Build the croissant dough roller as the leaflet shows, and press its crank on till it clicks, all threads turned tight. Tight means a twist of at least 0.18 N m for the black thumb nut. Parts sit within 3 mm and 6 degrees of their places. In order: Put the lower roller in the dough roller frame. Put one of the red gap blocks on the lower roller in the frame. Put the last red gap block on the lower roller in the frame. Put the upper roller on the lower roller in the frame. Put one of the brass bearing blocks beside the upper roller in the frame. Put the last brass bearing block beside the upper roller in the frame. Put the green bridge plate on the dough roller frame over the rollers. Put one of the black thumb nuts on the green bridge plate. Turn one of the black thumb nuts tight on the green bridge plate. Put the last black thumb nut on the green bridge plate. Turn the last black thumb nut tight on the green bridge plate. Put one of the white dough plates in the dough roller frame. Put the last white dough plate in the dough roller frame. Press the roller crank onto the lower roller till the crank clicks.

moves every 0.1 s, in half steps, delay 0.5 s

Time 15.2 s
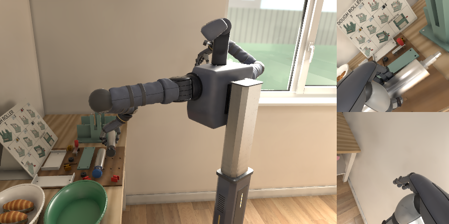C520 R559578686500600500437500577096t515488623i521606624m504606625r487607622l472604602e643573664 L427654565500600500599500511033t517478624i521430625m505430625r488430622l473430609e434577495

L465438573e492474562
L465440573e495478567
L466448575e497482571
Re500500502 L462462582e500486577
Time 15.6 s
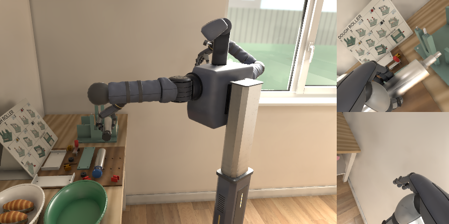C520 R559578686500600500437500577096t515488623i521606624m504606625r487607622l472604602e643573664 L420643579500600500599500511033t517478624i521430625m505430625r488430622l473430609e432575504

L461478586e505490584
L459488588e510498589
L457492590e515498587
L459496588
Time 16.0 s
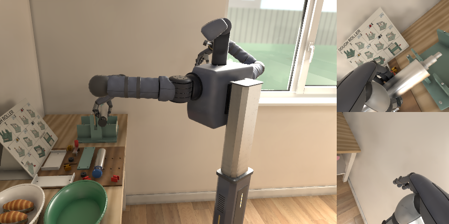C520 R559578686500600500437500577096t515488623i521606624m504606625r487607622l472604602e643573664 L411629597500600500599500512033t516478624i521430625m505430625r488429622l473430609e429569522

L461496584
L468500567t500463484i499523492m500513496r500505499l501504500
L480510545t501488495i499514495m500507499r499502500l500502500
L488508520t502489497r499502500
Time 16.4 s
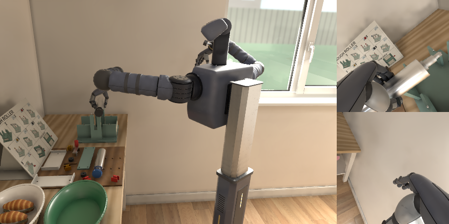C520 R559578686500600500437500577096t515488623i521606624m504606625r487607622l472604602e642574665 L402626616501600500599499511033t516478624i522430625m505430625r488429622l473430609e432568541

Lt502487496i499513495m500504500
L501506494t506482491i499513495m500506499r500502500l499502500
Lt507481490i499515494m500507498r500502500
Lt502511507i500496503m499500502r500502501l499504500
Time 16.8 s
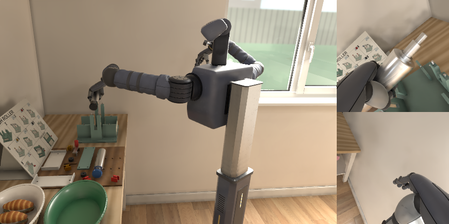C520 R559578687500600500437500577096t515488623i521606624m504606625r487607622l472604602e642574665 L395626633501600500599499511000t513452616i521446621m505443621r488436620l474430609e437571558

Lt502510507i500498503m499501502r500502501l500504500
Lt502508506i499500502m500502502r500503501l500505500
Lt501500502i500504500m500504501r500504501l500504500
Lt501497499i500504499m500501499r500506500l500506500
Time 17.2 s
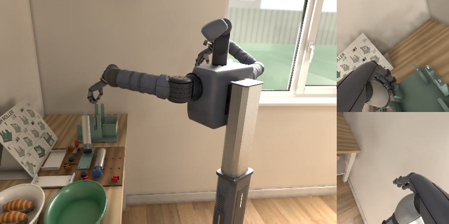C520 R560578686500600500437500577096t515488623i521606624m504606625r487607622l472604602e642574664 L394627634500600500599500511000t513450617i520447623m505444623r488438620l473433609e437571558

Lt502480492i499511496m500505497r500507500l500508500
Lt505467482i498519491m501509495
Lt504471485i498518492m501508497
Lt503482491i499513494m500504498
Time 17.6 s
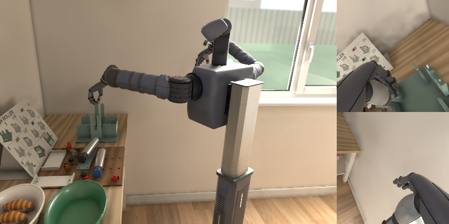C520 R559578686500600500437500577096t515488623i521606624m504606625r487607622l472604602e642574665 L394628634500600500599500511000t515459625i521446626m504445626r487441621l473438609e437571558

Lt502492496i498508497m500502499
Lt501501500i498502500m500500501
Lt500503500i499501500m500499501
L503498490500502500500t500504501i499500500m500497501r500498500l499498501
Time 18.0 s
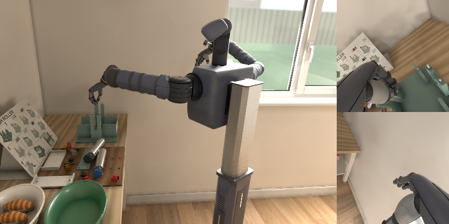C520 R559578686500600500437500577096t515488623i521606624m504606625r487607622l472604602e642574664 L394628634500600500599500511000t514452622i522447626m504449624r487449622l473447609e437571558

L510494466498508502500t500514502i501488502m499488502r499489501l498489502
L516492441498514502500t500527501i502475501m500481501r500479501l498479502
L522494418498518502500t500530500i500474499m500480499r501477500l500477500
L524494408497520504500t500521499i498481498m501484499
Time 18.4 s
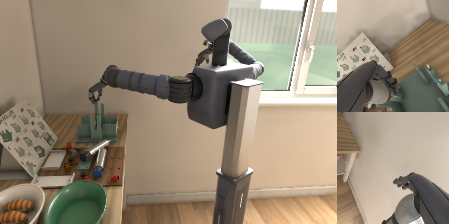C520 R559578686500600500437500577096t515488623i521606624m504606625r487607622l472604602e642574665 L394628634500600500599500511000t514454623i522447626m504448625r487449622l473447609e437571558

L528494406497522504500t501510500i498491499m500488500r500488499l501490498e482490393
L527508412496520503500m500493500l501493499e490492396
L524532422496518503500
L521556431496516503500t501499500i500501499
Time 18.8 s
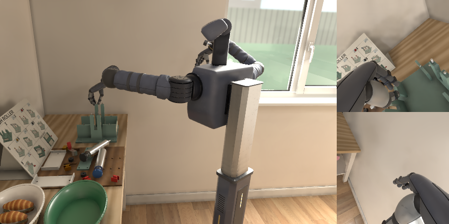C520 R559578687500600500437500577096t515488623i521606624m504606625r487607622l472604602e642574665 L396627626498600499600502504027t514474625i524431628m503433626r487434623l471431611e432570543

L518568435496516503500
L518572437498514502500t500499500
L518572437498514502500
L518572437498514502500
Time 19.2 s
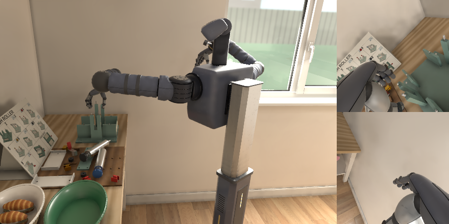C520 R560578686500600500437500577096t515488623i521606624m504606625r487607622l472604602e642574665 L401628605494600498599505489056t515489624i521417626m504418626r488418622l472416610e430570521

L518572439498514502500
L515564446498512502500e511508460
L513550458498510500500e509504475
L509532475498506500500
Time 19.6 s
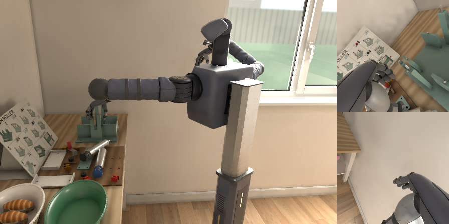C520 R559578686500600500437500577096t515488623i521606624m504606625r487607622l472604602e642574665 L406642591492600496597507477055t515488624i521418625m504418626r487418622l473415610e431576507

L502516488
hold
hold
hold
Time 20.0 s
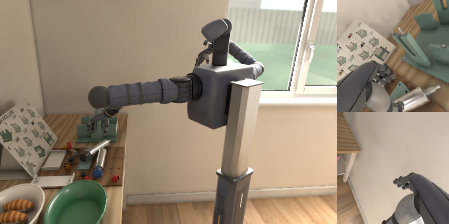C520 R559578686500600500437500577096t515488623i521606624m504606625r487607622l472604602e642574665 L409657579489599496594509468055t515488624i521418625m504418626r487418622l473415610e433578498

hold
hold
L500500500
L500502500
hold
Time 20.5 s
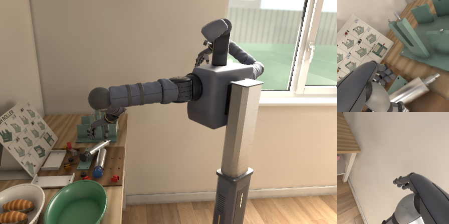C520 R559578686500600500437500577096t515488623i521606624m504606625r487607622l472604602e642574665 L410660576489599495594509466055t515488624i521418625m504418626r487418622l473415610e434579497

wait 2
L500520500500500502500
L502542502
L502550502500498502500
L500548500t500496500i500504500m500505500r500504500l500503500
L500542500502500502500t500495500i500505500r500505500l500504500
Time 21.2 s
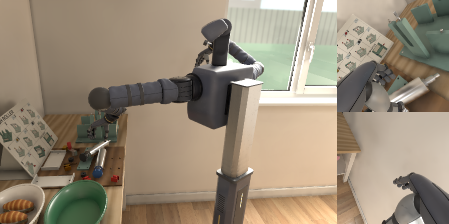C520 R559578686500600500437500577096t515488623i521606624m504606625r487607622l472604602e642574665 L410660576489599495594509466055t515488624i521418625m504418626r487418622l473415610e434579497

L500532500t500495500i500505500m500505500r500505500
L500518498500500500500t500496500i500505500m500506500r500505500l500503500
L500506498t500496500i500504500m500505500r500505500l500503500
Lt500496500i500504500m500506500r500505500l500503500
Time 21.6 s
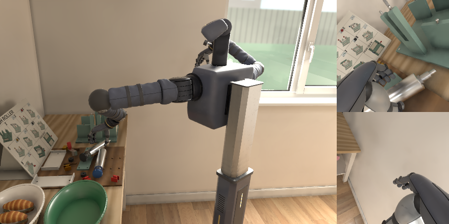C520 R559578686500600500437500577096t515488623i521606624m504606625r487607622l472604602e642574665 L410670577488599495594510467053t515487624i521419625m504419626r487419622l473416610e433583501

Lt500496500i500504500m500506500r500505500l500503500
Lt500501500i500504500m500501500r500501500l500503500
Lt500499500i499500500m500501499l500506500
Lt501482496i499507499m500505498r500503499l500508500
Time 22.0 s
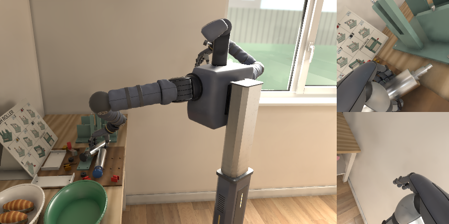C520 R559578686500600500437500577096t515488623i521606624m504606625r487607622l472604602e642574665 L410675576487599496594511467042t515482624i521425625m504426626r487425622l473420610e433585502

Lt503465489i499515496m501510497r500505499
Lt505456482i500522493m501514495r501507498l500502500
Ll500503499
Lt503459483i499524493m500515495
L502496502i499524492
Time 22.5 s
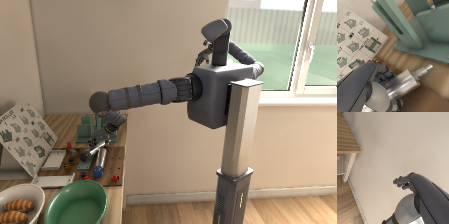C520 R559578686500600500437500577096t515488623i521606624m504606625r487607622l472604602e642574665 L410675576488599496594510466037t515481624i521429625m504428625r487427622l473428610e433585502

L502484502l501504500
L504470501r500506499
L502462500
L502460498
L500462500
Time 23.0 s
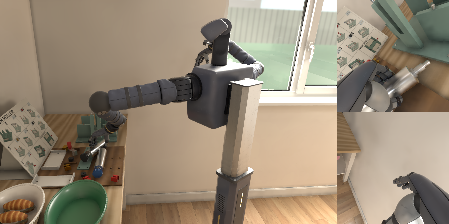C520 R559578686500600500437500577096t515488623i521606624m504606625r487607622l472604602e642574665 L409675576487599496594510466032t517477624i521429625m504429625r488428621l472428609e433585502

L500466502t500459483i498523493r501507498l500502500
L500476502
hold
Lt499461483m501515494l500502500
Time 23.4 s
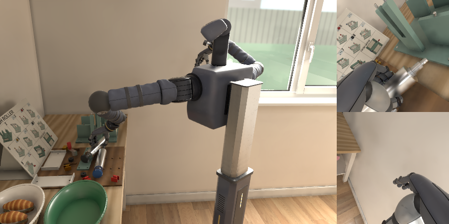C520 R559578686500600500437500577096t515488623i521606624m504606625r487607622l472604602e642574665 L410670576488599496594510466032t518477624i522430625m503430625r487428622l473431609e433583500

hold
hold
L492498501502492498500e497496510
L482500502503482496500e494494519
